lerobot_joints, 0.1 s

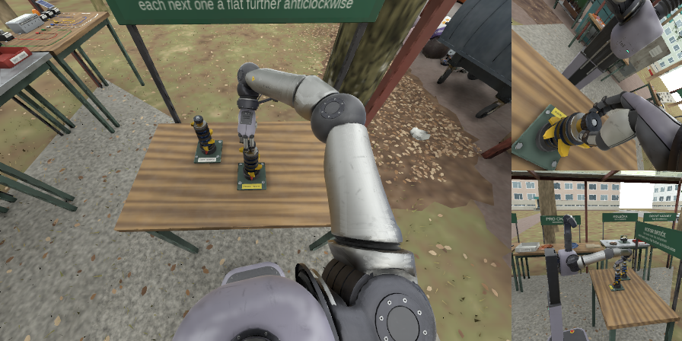R joints 110 15 53 54 152 103 48, 506 -72 194, 0 -1 -100, -94 33 0, 29, tips 14 18 105, 21 59 105, 6 60 105, -8 36 47. Torso joints 818. Base. Head -11 57. Camera 120 -15 628, 54 -10 -84, -19 -98 0
{"j1.pos": 109.6, "j2.pos": 14.6, "j3.pos": 52.6, "j4.pos": 53.5, "j5.pos": 152.1, "j6.pos": 103.1, "j7.pos": 48.3, "grip.pos": 36, "thumb_x.pos": 13.6, "thumb_y.pos": 17.7, "thumb_z.pos": 104.6, "index_x.pos": 20.9, "index_y.pos": 58.8, "index_z.pos": 105.3, "middle_x.pos": 5.9, "middle_y.pos": 60.3, "middle_z.pos": 105.2, "ring_x.pos": -8.4, "ring_y.pos": 35.9, "ring_z.pos": 47.3, "t1.pos": 817.6, "forward.pos": 0.0, "left.pos": 0.0, "turn_left.pos": 0.0, "pan.pos": -11.0, "tilt.pos": 56.6}

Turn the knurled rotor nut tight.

{"j1.pos": 108.6, "j2.pos": 31.0, "j3.pos": 63.6, "j4.pos": 70.2, "j5.pos": 147.9, "j6.pos": 82.2, "j7.pos": 84.1, "grip.pos": 18, "thumb_x.pos": 13.0, "thumb_y.pos": 27.8, "thumb_z.pos": 102.7, "index_x.pos": 19.7, "index_y.pos": 54.1, "index_z.pos": 104.1, "middle_x.pos": 5.4, "middle_y.pos": 54.0, "middle_z.pos": 103.5, "ring_x.pos": -8.4, "ring_y.pos": 36.0, "ring_z.pos": 47.2, "t1.pos": 817.0, "forward.pos": 0.0, "left.pos": 0.2, "turn_left.pos": 0.0, "pan.pos": -11.1, "tilt.pos": 56.5}
